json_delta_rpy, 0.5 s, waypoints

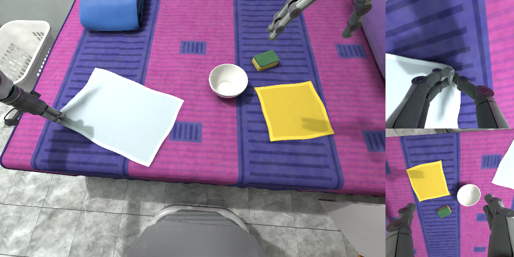R 646 -204 351, 0 0 -100, 0 100 0, 126, tips 0 -75 146, 12 74 147, -12 74 147. L 548 554 49, -1 -6 -100, 32 95 -6, 0, tips 0 11 146, 12 -5 147, -12 -4 147. Camera 331 7 598, 34 5 -94, 6 -100 -3

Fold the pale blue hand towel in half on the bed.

{"right": {"position": {"x": 0.2, "y": -0.1, "z": -0.7}, "rotation": {"roll": 0.1, "pitch": 0.0, "yaw": 0.0}}, "left": {"position": {"x": -2.5, "y": -6.9, "z": 17.0}, "rotation": {"roll": 0.4, "pitch": 0.1, "yaw": 0.0}, "thumb": {"thumb_x": 0.0, "thumb_y": -27.5, "thumb_z": -16.3}, "index": {"index_x": 0.0, "index_y": 22.1, "index_z": -12.3}, "middle": {"middle_x": 0.0, "middle_y": 22.8, "middle_z": -12.5}}}
